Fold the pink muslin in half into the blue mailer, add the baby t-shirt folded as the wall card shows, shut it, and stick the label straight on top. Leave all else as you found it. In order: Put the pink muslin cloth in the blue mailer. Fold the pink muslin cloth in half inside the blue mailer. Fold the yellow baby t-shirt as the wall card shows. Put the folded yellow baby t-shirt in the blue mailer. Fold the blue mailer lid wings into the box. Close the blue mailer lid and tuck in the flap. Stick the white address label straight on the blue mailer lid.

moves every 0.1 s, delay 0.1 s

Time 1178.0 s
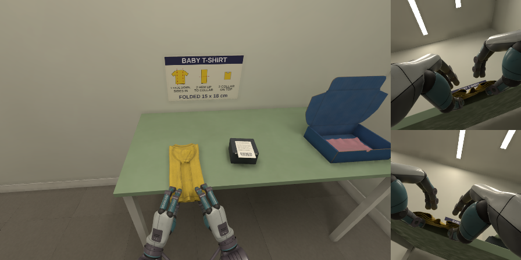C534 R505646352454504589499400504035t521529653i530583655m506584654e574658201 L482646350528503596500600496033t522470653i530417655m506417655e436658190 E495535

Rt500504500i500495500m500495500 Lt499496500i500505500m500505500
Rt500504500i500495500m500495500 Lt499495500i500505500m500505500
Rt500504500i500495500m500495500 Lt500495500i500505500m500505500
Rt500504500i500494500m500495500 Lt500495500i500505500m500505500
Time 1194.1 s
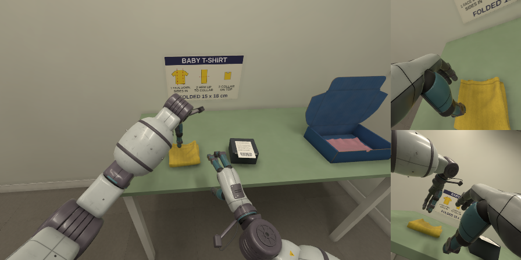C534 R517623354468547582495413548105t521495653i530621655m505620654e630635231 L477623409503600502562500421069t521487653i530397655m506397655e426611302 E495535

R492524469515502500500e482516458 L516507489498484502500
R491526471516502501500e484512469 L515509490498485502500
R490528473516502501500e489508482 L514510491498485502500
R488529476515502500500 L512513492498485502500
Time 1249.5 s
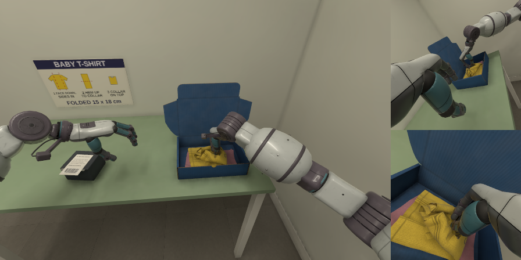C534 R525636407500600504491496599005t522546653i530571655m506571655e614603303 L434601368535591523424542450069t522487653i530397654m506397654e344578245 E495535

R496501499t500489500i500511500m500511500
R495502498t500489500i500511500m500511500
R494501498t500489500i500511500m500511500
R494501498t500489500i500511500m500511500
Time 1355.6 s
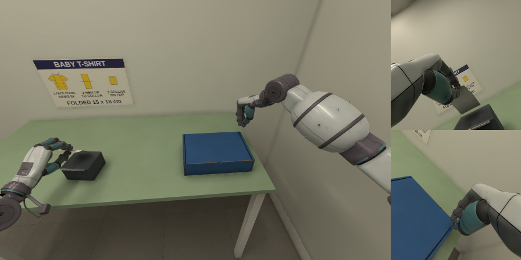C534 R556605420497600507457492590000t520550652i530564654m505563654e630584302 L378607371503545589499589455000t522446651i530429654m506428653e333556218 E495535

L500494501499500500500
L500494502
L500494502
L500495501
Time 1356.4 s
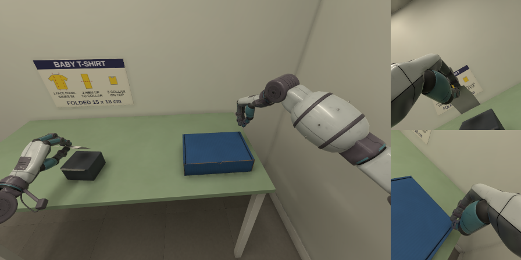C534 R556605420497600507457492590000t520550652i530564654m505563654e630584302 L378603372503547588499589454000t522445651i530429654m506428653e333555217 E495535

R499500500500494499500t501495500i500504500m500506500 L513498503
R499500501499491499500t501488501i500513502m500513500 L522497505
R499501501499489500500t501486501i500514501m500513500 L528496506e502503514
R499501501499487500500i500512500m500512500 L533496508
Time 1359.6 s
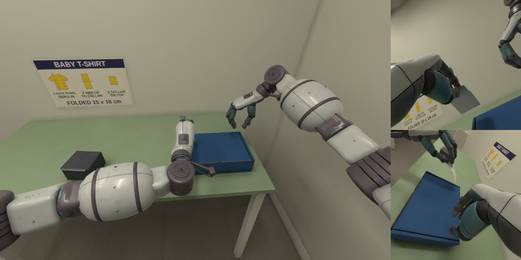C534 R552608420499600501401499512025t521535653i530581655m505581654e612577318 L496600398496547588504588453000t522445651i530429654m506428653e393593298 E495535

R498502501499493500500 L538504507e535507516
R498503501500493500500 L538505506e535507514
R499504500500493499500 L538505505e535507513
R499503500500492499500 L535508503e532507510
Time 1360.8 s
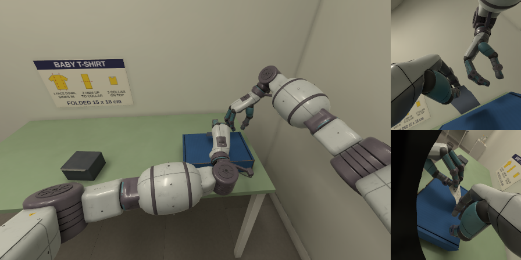C534 R551611421500600500400500491025t521535653i530581655m505581654e605575322 L525606403496547588504588453000t522445651i530429654m506428653e418599307 E495535

L500504500
L500506499
L500507499
L500509499
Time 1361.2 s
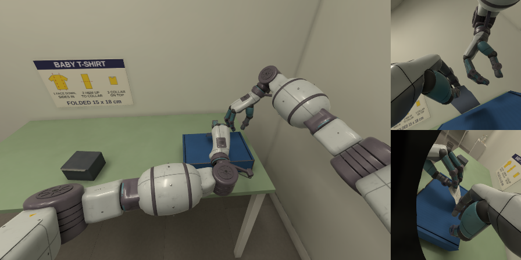C534 R551611421500600500400500491025t521535653i530581655m505581654e605575322 L525608402496547588504588453000t522445651i530429654m506428653e418600306 E495535

L501510498
L501509495499501500500
L501507493498501500500
L500507493498500500500e498501499
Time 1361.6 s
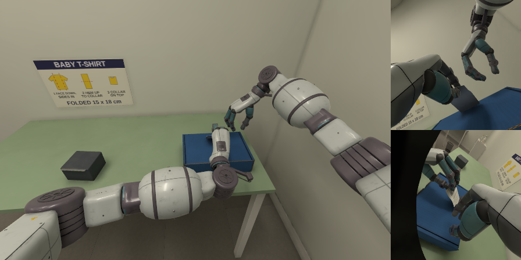C534 R551611421500600500400500491025t521535653i530581655m505581654e605575322 L525612401497548588504588452000t522445651i530429654m506428653e418602305 E495535

L500508493497500499500
L500508494497500499500
L500508495497500500500
L501509495497500500500
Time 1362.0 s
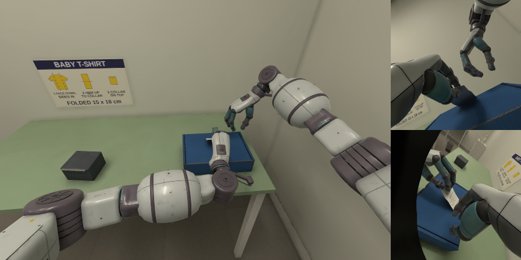C534 R551610420500600500400500491025t521535653i530581655m505581654e605575322 L526615398497551586505586449000t522445651i530429654m506428653e417603304 E495535

L501509495496500500500
L501509495496500500500
L500509496497500500500
L500509497497500500500
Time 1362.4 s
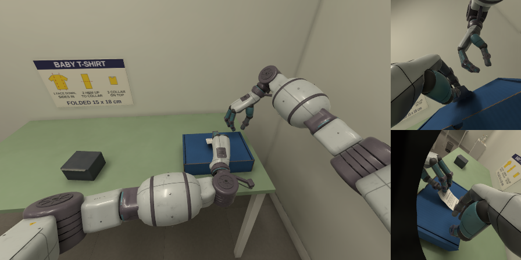C534 R551610421500600500400500491025t521535653i530581655m505581654e605575322 L526619396497555583505583445000t522445651i530429654m506428653e417604303 E495535

L500507498497500500500
L500505499e501499501
L500504499499500499500
hold
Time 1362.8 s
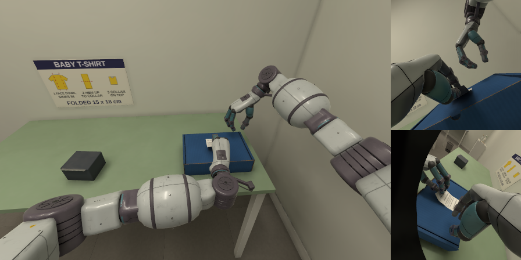C534 R551610420500600500400500491025t521535653i530581655m505581654e605575322 L526622395497558581505581442000t522445651i530429654m506428653e417605303 E495535

L500501500499500500500
L500500500t500496499
hold
R499501500
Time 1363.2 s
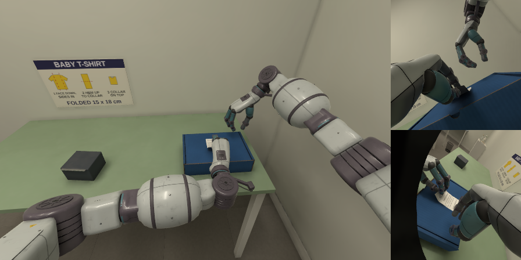C534 R551610420500600500400500491025t521535653i530581655m505581654e605575322 L526622395498559581505581441000t522445651i530429654m506428653e417605303 E495535

R494502499
R488504499
R481506498
R476508498500499500500
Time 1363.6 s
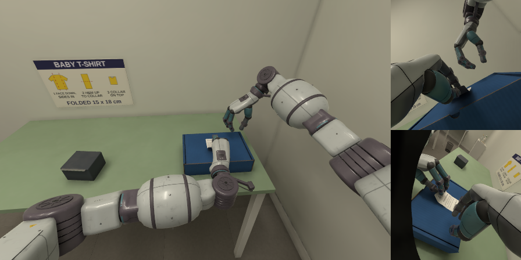C534 R548612420500600500400500491025t521535653i530581655m505581654e603576323 L526622395497559581505581441000t522445651i530428654m506428653e417605303 E495535

R472511497
R469513496
R467514495
R468514495
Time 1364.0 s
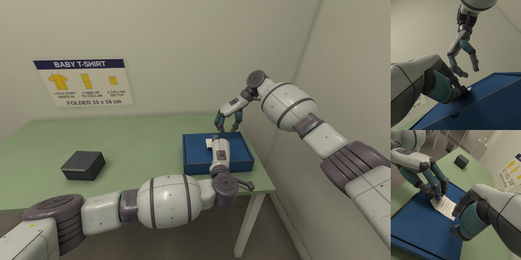C534 R536616419500600499400500490025t521535653i530581655m505581654e598580323 L526622395497559581505581441000t522445651i530428654m506428653e417605303 E495535

R471514496e491507501 L500500500
R477515496
R487514498
R494513499
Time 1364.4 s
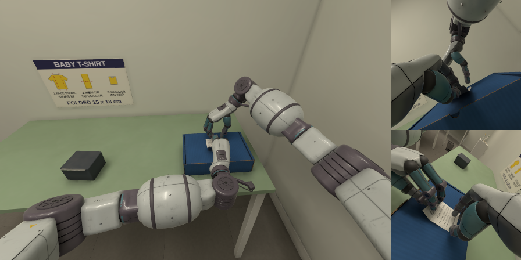C534 R526621417500600500400500490025t521535653i530581655m505581654e595582324 L526622395497559581505581441000t522445651i530428654m506428653e417605303 E495535

R498508500
hold
hold
hold
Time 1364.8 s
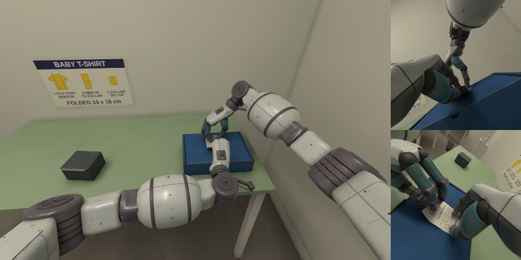C534 R524625417500600500400500490026t521535653i530580655m505581654e594584323 L526622395497559581505581441000t522445651i530428654m506428653e417605303 E495535

R500502500
hold
R500503500t501501500
hold
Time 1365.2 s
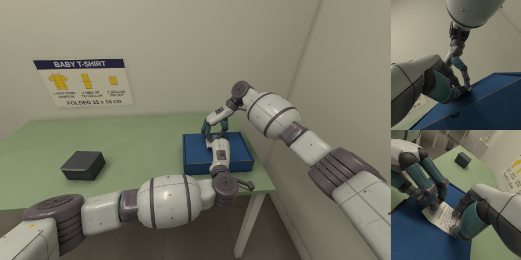C534 R524625417500600500400500490026t521535653i530580655m505581654e594584323 L526622395498559581505581441000t522445651i530428654m506428653e417605303 E495535

hold
Ri500500499
R500504500
R500504500500500500500
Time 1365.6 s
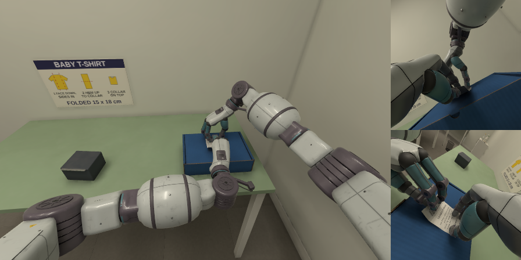C534 R524625417500600500400500490025t521535653i530580654m505581654e594584324 L526622395497559581505581441000t522445651i530428654m506428653e417605303 E495535

hold
R500503500 Lt501496498m501501500
hold
hold
hold
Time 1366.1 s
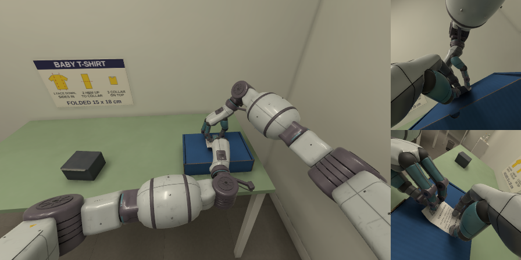C534 R524625417501600500400501490025t521535653i530580654m505581654e594584324 L526622395497559581505581441000t522445651i530429654m507427654e417605303 E495535

hold
Lt501498500i500502500
Lt500499500i500500501m499500500
R500504500 Lt500501500i500499500m500499500
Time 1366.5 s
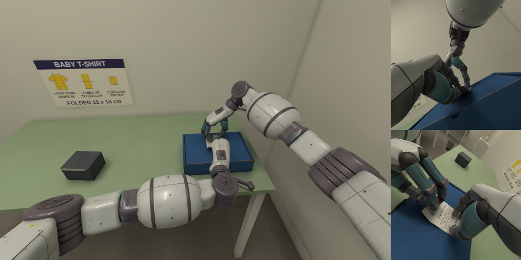C534 R524625417501600500400501490025t521535653i530580654m505581654e594584324 L526622395497559581505581441000t522445651i530428654m507427654e417605303 E495535

hold
Lt500501500i500499499m501498500
Lt500502500i500498500m500498500
Lt500505500i500496500m500496500
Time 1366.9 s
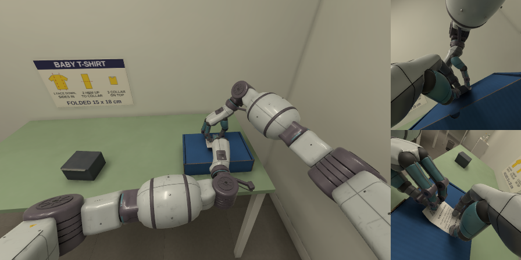C534 R524625417501600500400501490025t521535653i530580654m505581654e594584324 L526622395498559581505581441000t521447651i530427654m507425654e417605303 E495535

Rt502501500 Lt500505500i500497500m500498500
Lt500504500i500499500m500499500
Ri500500501 Li500501500m500501500
Li500502500
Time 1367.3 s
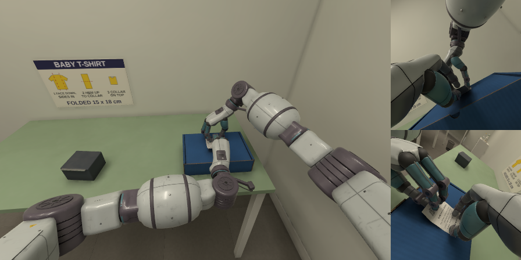C534 R524625417501600500400501490025t521535653i530581654m505581654e594584324 L526622395498559581505581441007t521452651i530425654m507424654e417605303 E495535

Lm500501500
Rt501501501
Ri500501500
Lt500499500
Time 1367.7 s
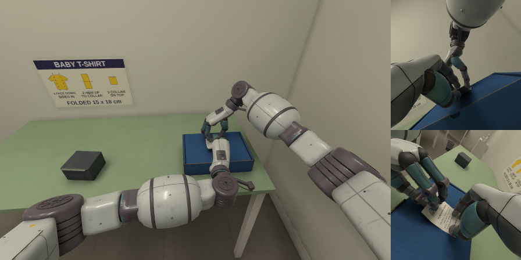C534 R524625417500600500400500490025t522536654i530580655m505581654e594584324 L526622395498559581505581441006t521452651i530426654m507424654e417605303 E495535

R501504500t501501500
hold
hold
Lt500499500
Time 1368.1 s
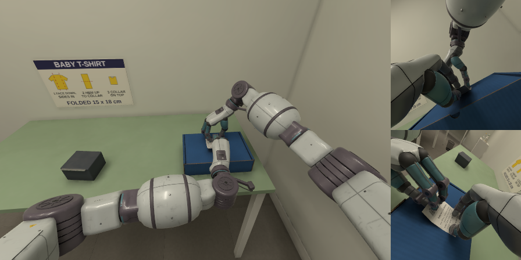C534 R524625417501600500400501490024t522537654i530581655m505581654e594584324 L526622395498559581505581441005t521451651i530426654m507424654e417605303 E495535

Rt500499500 L500501499
L501501496
L501501492
L502501487
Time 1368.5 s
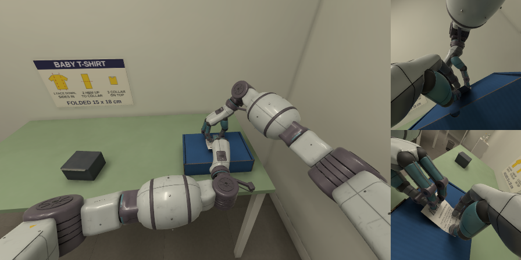C534 R524625417501600500400501490024t523537653i530581655m505581654e594584323 L526622394497559581505581441005t522451651i530426654m507424654e417606302 E495535

R500504500 L502501483
Rt498498499 L502501481e499503497
R500503501 L502500482t500504500i500499500e499502498
R500503501 L502500483t500508502i500498501m499499501e499503498
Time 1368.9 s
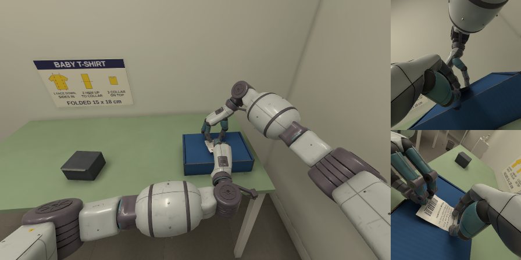C534 R524625417500600500400500490025t522535653i530580655m505581654e594584324 L527623386498559581505581441005t522451651i530426654m507424654e416607301 E495535

Rt499499500 L501500486t500509502e500504497
R501503500t500502500i500499500 L501499490e500502498
Rt500507499i500496499m500498499 L500499494t500504501i500499500
R501504501t501512498i499492498m501496499
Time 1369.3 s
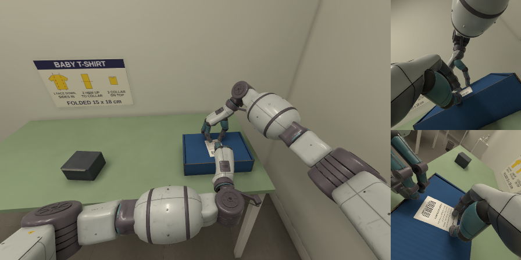C534 R524625417500600500400500490024t522536652i530580654m505581654e594584323 L527622381498559581505581441016t521459653i530424655m506423655e416609300 E495535

L500501500
Rt500496501i500504501m500502501
R499503500t499491502
Rt499489503
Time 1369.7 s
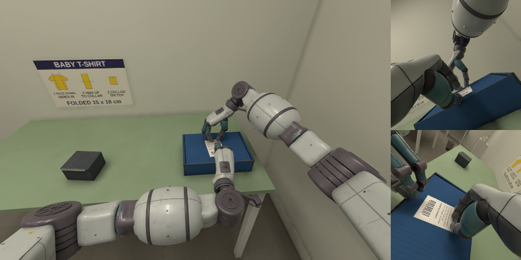C534 R524625417500600500400500490017t522541652i530577654m506580654e594584323 L527622381497559581505581441017t521461653i530423655m506423655e416609300 E495535

R501503500500501500500t499490502i500505501
R503504501500502500500t499490502i500504501
R504504501500503500500
R504503501500503500500t499492501
